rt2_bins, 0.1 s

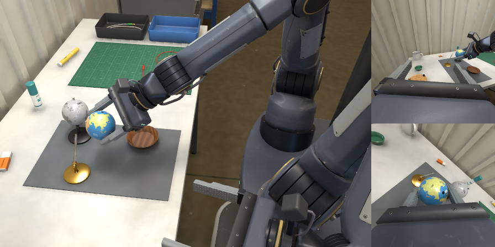R 531 111 115, 76 29 -58, 60 -65 46, 69. L 263 355 214, 98 -16 -7, -17 -98 -13, 110. Camera 211 610 646, 16 -71 -68, -98 -22 0

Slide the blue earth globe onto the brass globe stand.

0 130 129 131 128 128 128 116 128 128 128 128 128 128 0
